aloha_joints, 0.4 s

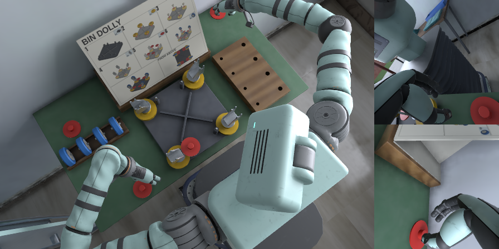R joints 74 68 -78 73 103 -36 -25, 654 -360 89, 28 -27 -92, 68 73 -1, 32, tips 13 17 104, 20 62 105, 5 62 105. L joints 29 82 -27 132 150 -105 -55, 261 262 118, -1 0 -100, 76 65 -1, 32, tips 13 -17 104, 20 -62 105, 5 -62 105. Torso joints 229. Base. Camera 125 196 1089, 22 -15 -96, -57 -82 0
[0.503, 1.438, -0.475, 2.296, 2.626, -1.826, -0.959, 0.40, 0.013, -0.017, 0.104, 0.020, -0.062, 0.105, 0.005, -0.062, 0.105, 1.297, 1.194, -1.362, 1.278, 1.790, -0.626, -0.432, 0.40, 0.013, 0.017, 0.104, 0.020, 0.062, 0.105, 0.005, 0.062, 0.105, 0.229, 0.000, 0.000, 0.000]

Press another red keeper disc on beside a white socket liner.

[0.246, 1.429, -0.426, 2.192, 2.442, -1.742, -1.167, 0.39, 0.013, -0.017, 0.104, 0.020, -0.062, 0.105, 0.005, -0.061, 0.105, 1.260, 0.981, -1.317, 0.951, 1.773, -0.557, -0.609, 0.41, 0.013, 0.017, 0.104, 0.020, 0.062, 0.105, 0.005, 0.062, 0.105, 0.229, 0.000, 0.000, 0.000]
